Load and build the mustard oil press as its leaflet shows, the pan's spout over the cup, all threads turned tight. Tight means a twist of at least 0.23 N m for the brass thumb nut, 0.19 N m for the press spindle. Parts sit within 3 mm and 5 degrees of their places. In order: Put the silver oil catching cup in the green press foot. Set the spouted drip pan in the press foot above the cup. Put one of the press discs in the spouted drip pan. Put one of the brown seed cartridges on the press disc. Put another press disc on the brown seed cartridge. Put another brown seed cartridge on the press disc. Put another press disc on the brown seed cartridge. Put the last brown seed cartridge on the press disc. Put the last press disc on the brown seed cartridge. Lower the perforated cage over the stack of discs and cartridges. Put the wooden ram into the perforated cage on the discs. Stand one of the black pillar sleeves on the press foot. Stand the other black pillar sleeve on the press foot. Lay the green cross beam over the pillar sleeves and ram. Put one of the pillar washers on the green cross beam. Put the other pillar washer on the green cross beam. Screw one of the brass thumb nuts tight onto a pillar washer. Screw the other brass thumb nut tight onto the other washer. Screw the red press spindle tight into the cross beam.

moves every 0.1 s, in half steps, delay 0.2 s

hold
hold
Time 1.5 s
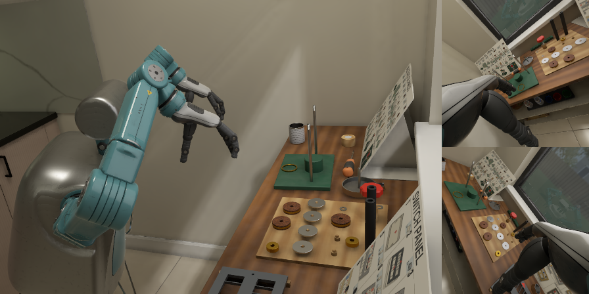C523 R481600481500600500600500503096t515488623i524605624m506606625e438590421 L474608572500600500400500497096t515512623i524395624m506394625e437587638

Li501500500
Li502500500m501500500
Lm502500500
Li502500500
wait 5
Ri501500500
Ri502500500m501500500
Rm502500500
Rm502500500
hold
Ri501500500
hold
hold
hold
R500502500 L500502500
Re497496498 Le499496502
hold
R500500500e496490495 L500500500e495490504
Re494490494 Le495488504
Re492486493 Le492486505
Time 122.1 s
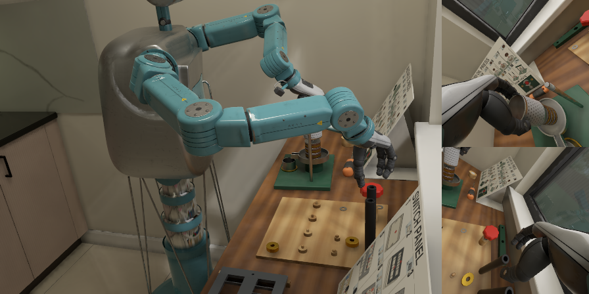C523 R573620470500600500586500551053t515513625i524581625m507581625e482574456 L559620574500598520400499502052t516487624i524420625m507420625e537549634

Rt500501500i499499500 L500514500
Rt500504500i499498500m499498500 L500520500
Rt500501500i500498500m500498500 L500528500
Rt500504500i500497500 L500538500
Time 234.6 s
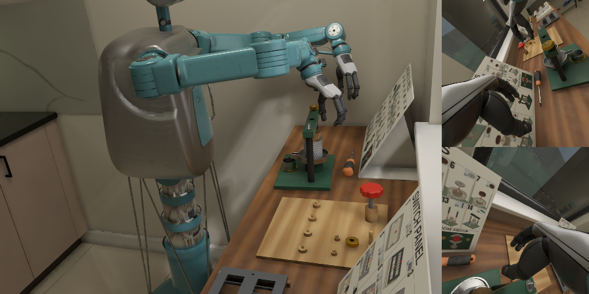C523 R571618553500600500545500411043t514518625i524575625m506576625e524557513 L601619625500600500478500597058t515490625i524417625m507417626e531575670

R494544398500526500500
R492544397500526500500
R490544398500526500500e479518438
R489542399500524500500e477514442
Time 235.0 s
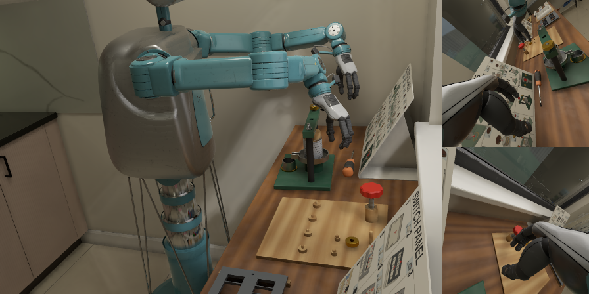C523 R570627531500600500529500404043t514518625i524575625m506576625e521562499 L601619624500600500478500597058t515490625i524417625m507417626e531574669

R486542400499524502500e475516445
R487544398499522502500e474518447
R487544398500522500500e474518451
R487542398498524499500
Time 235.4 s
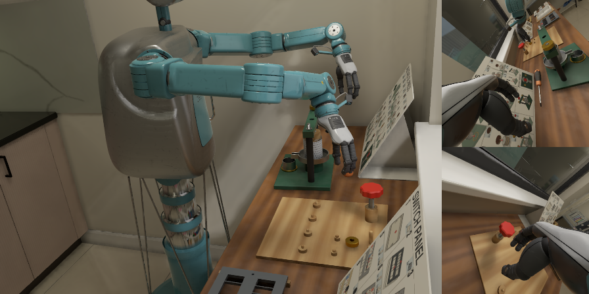C523 R567636510500600500512500401043t514518625i524575625m506576625e515565487 L601619624500600500478500597058t515490625i524417625m507417626e531575669

R486542400498526499500
R485542402500528500500
R487542406500530500500
R488542408500526500500
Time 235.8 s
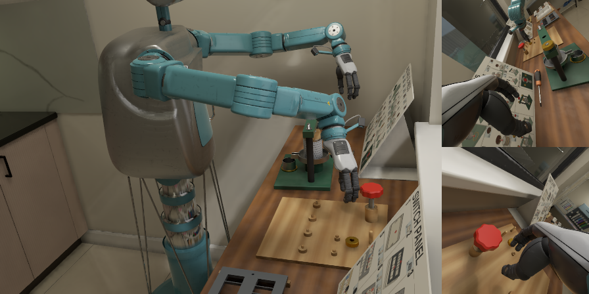C523 R564644492500600500497500400043t514518625i524575625m506576625e511568480 L601618624500600500478500597058t515490625i524417625m507417626e531574669

R488540416500516500500
R490534435498508499500
R494528456
R496516479
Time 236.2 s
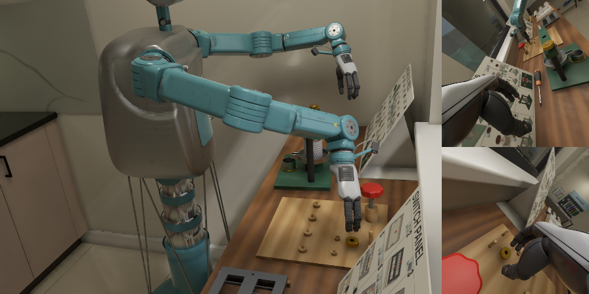C523 R561653473500600500481500402043t514518625i524575625m506576625e505574474 L601619624500600500478500597058t515490625i524417625m507417626e531574669

hold
R500500500
hold
hold
R502518501t501503500m500499500
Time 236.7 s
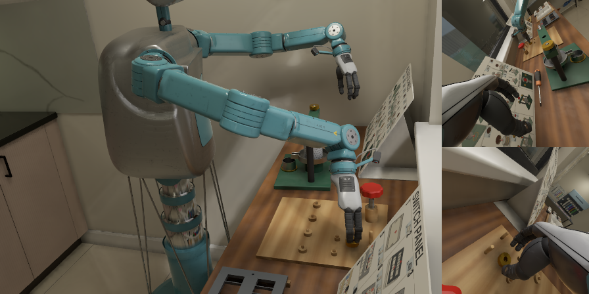C523 R561656470500600500480500402043t514518625i524575625m506576625e504575474 L601619624500600500478500597058t515490625i524417625m507417626e531574669

R502534501t501511498i499497500m500496499
R502536501t501503500i500499501m500498500
R502526501t500506499i499498500m500497499
R500516500t501515496i499493499m500492498
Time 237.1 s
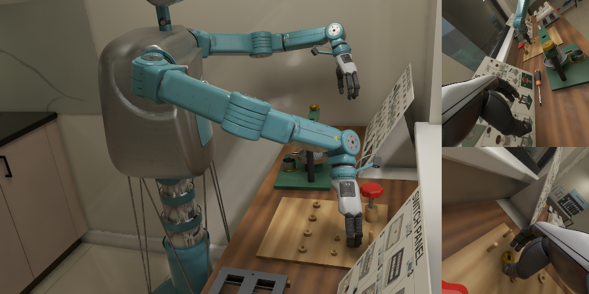C523 R561660470500600500480499402036t515523624i524574625m506574625e505577475 L601619624500600500478500597058t515490625i524417625m507417626e531574669

Rt502525492i499487497m499488496
R500500500t500494501i501500500m500501501
Rt499489502i501502501
Rt499487502
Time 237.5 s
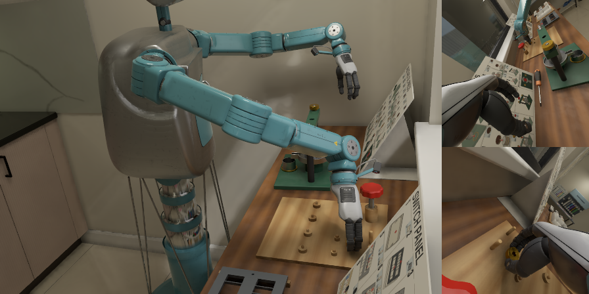C523 R561663470500600499481499402025t516530623i524570625m506570624e505579476 L601619624500600500478500597058t515490625i524417625m507417626e531574669

Rt500494501
Rt500505500i500495500m500495500
Ri500494500m500495500
Rt500507500i500494500m500495500
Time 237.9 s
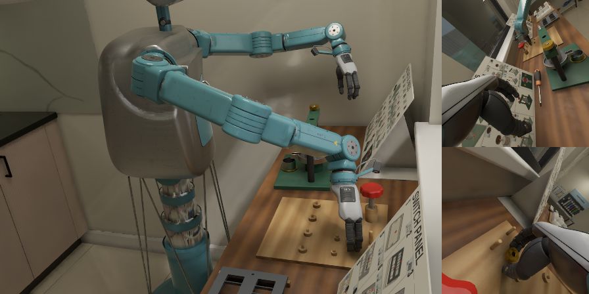C523 R561663470500600499481499402036t515520625i524571626m506571625e505579476 L601619624500600500478500597058t515490625i524417625m507417626e531574669

Rt500505500i500494500m500495500
Rt500499500i500499500m500498500
Rt500505499i499497499m500498499
Rt501511497i499495498m500496498
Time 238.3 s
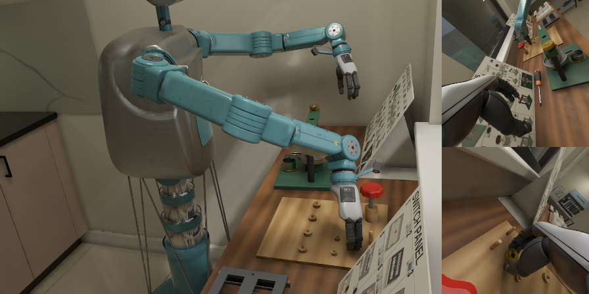C523 R561663470500600499480499402026t515525625i524566626m506567626e505579476 L601619624500600500478500597058t515490625i524417625m507417626e531574669

Rt502516496i499493498m500494498
R500492500
R500480500500498500500t501515496i499492498m500494498
R501468503500496500500
R500464512500494500500
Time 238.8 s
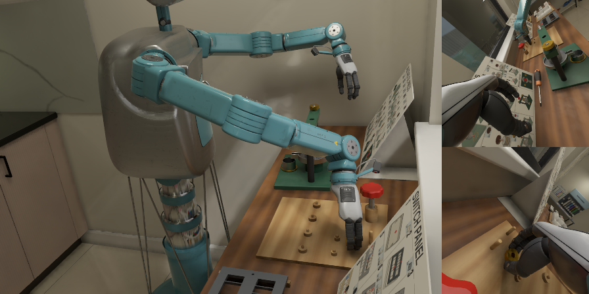C523 R561662470500600500481500402024t515527624i524566625m507566625e505578476 L601619624500600500478500597058t515490625i524417625m507417626e531574669

R500460531500492500500m499493498e502472492
R504452551500486500500
R504448570502478501500
R505446580502470501500
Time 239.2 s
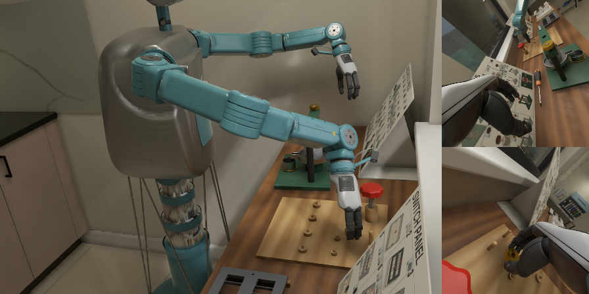C523 R561654474501600499486500401024t514527624i525566625m506566625e505573474 L601619624500600500478500597058t515490625i524417625m507417626e531575670

R503446584500466500500
R504444589500466500500e519468519
R506442595500468500500
R505442596499468502500
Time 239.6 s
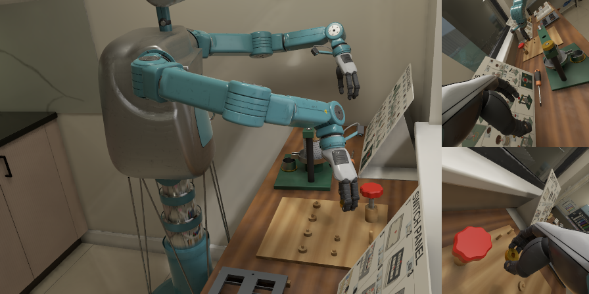C523 R562643491501600500507500400024t514527624i525566625m506566625e507567475 L601618624500600500478500597058t515490625i524417625m507417626e531575670

R503444595501468503500
R500442596502466501500
R498442595502466501500e523466535
R494442595500466500500t503514497e522464537
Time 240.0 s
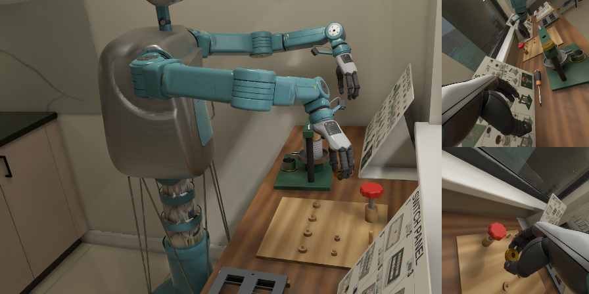C523 R563631511500600500530500405024t515527624i525566625m506566625e512562481 L601619624500600500478500597058t515490625i524417625m507417626e531574669

R491442593500468500500e522466541
R485442594500472500500e521468546
R479444592500474500500e518448551
R469446589502472501500e513444548
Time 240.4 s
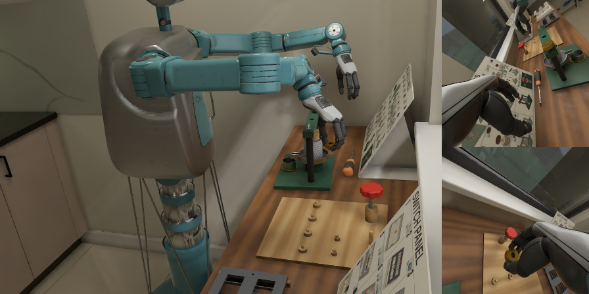C523 R562619530501600500552499415024t516527624i525566625m506565625e517555490 L601619624500600500478500597058t515490625i524417625m507417626e531575669

R467454581502470501500e506438544
R469470566500472500500e503452537
R478490548500478500500
R486512531502484501500
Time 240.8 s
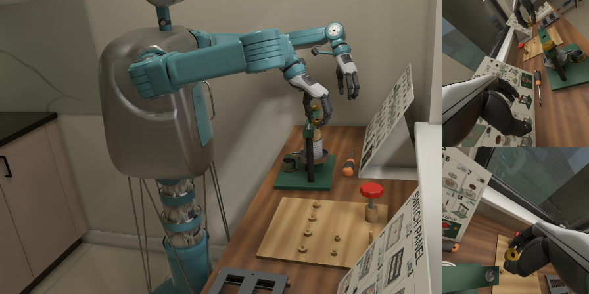C523 R557609546500600500566500425024t516527624i525566625m506565625e519546497 L600619625500600500478500597058t515490625i524417625m507417626e531575670

R492520516
Rt500514496i498491498
R500502500500500500500
hold
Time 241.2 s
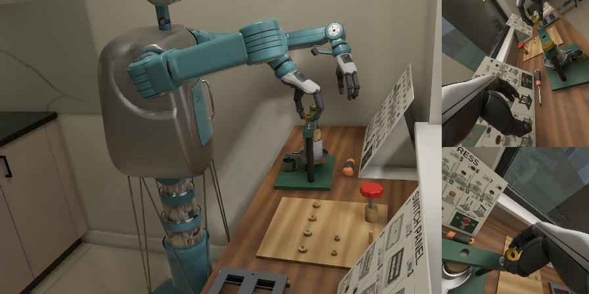C523 R553610554500600500575500434024t516527625i525566625m506565625e520544501 L601619624500600500478500597058t515490625i524417625m507417626e531574669

hold
hold
hold
hold
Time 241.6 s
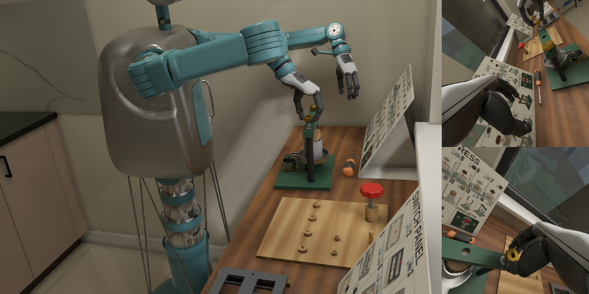C523 R553610554500600500575500434024t515527624i524565626m506565625e520544501 L601619624500600500478500597058t515490625i524417625m507417626e531574669

R500504500
R500508500
R500512500
R500512500
hold
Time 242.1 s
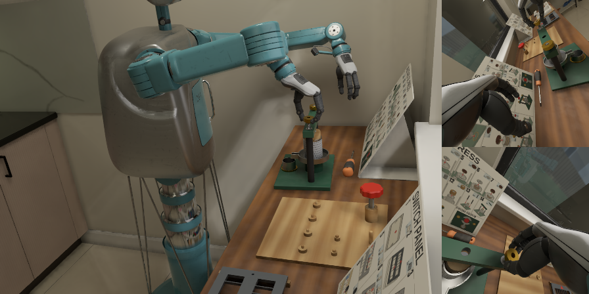C523 R553611554500600500575500434024t515527624i524565626m506565625e520544501 L601619624500600500478500597058t515490625i524417625m507417626e531574669

hold
hold
R500508500
R500514500500506500500
R500512500500544500500
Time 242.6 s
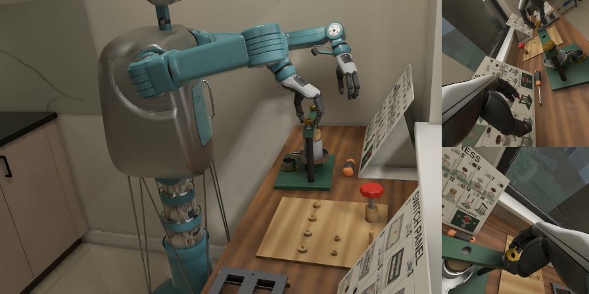C523 R553613554500600500575500434024t514527624i524565626m506565625e520546502 L601619624500600500478500597058t515490625i524417625m507417626e531574669

R500504500500588500500e515506563
R500502500499612502500e513488583
R500500500497608501500e505474580
R500500500498568499500t504515496i499493498e501480552
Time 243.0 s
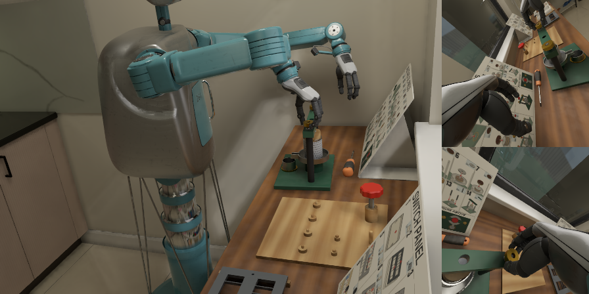C523 R553615554500600500542500409023t513527624i524565626m506565625e523547512 L600619624500600500478500597058t515490625i524417625m507417626e531575669

R500500500501526498500
hold
R500500500500500500500
hold
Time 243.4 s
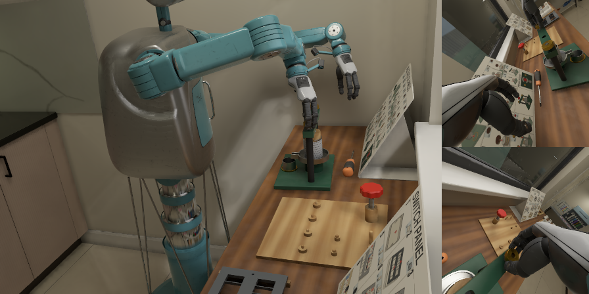C523 R553615554500600500502500400023t514527624i524565626m506565625e523544519 L600619624500600500478500597058t515490625i524417625m507417626e531575670

hold
Rt502508499i499496499m500497499
R501500498t499500500i500499500m500499500
R501502491t500499500i500501500m500501500
R501502482500498500500t500499500i500502500m500502500
